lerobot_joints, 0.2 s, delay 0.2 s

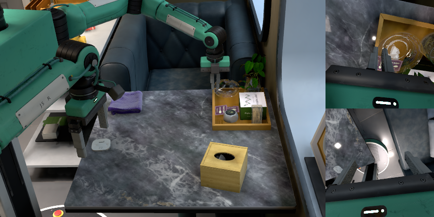R joints 103 54 -82 124 108 -101 72, 448 -223 1091, 0 0 -100, 0 -100 0, 110. L joints 86 69 -103 86 90 -73 119, 579 534 825, 0 0 -100, 98 21 0, 9. Torso joints 600. Camera 908 -956 1683, -30 79 -53, 95 31 -8
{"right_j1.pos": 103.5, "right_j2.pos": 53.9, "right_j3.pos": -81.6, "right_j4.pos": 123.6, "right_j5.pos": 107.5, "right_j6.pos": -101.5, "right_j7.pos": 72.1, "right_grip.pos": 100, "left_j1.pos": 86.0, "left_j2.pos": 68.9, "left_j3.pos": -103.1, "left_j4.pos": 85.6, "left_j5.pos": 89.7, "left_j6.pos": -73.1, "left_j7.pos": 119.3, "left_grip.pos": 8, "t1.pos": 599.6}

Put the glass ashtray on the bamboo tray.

{"right_j1.pos": 103.5, "right_j2.pos": 53.9, "right_j3.pos": -81.5, "right_j4.pos": 123.6, "right_j5.pos": 107.5, "right_j6.pos": -101.4, "right_j7.pos": 72.1, "right_grip.pos": 100, "left_j1.pos": 83.6, "left_j2.pos": 66.9, "left_j3.pos": -103.0, "left_j4.pos": 81.9, "left_j5.pos": 90.0, "left_j6.pos": -70.7, "left_j7.pos": 117.7, "left_grip.pos": 0, "t1.pos": 599.7}
